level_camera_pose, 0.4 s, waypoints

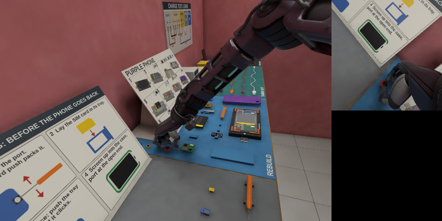R -41 379 473, 0 100 0, -98 0 19, 6, tips 14 25 91, 15 51 92, 5 37 55, -8 34 51, -17 33 45. Base. Camera 1201, -5 45 89, 99 12 0
R490595368500600500402500519006t500500500i500500500m500500500r500500500l500500500 B500500500

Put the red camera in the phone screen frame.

R495593370500600499403500523000t500504498i501496498m500501499r500501498l500501499
